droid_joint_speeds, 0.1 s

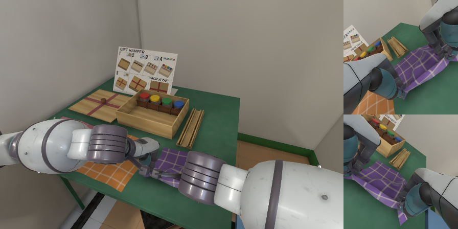R joints 134 59 -112 134 -132 71 -94, 627 -178 858, 0 0 -100, 100 0 0, 0, tips 19 49 153, 28 64 155, 6 62 153. L joints 97 34 -71 126 39 -94 70, 638 -14 858, 0 0 -100, -98 18 0, 0, tips 17 -46 155, 27 -61 154, 6 -61 154. Torso joints 339. Base. Camera 312 -190 1376, 77 22 -60, 29 -96 1

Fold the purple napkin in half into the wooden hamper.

[-0.11, 0.00, -0.06, 0.04, -0.24, 0.00, 0.12, 1.00, 0.000, 0.000, 0.000, 0.000, 0.000, 0.000, 0.000, 0.000, 0.000, -0.09, 0.03, -0.09, 0.05, -0.19, 0.07, 0.06, 1.00, 0.000, 0.000, 0.000, 0.000, 0.000, 0.000, 0.000, 0.000, 0.000, -0.003, 0.000, 0.000, 0.00]
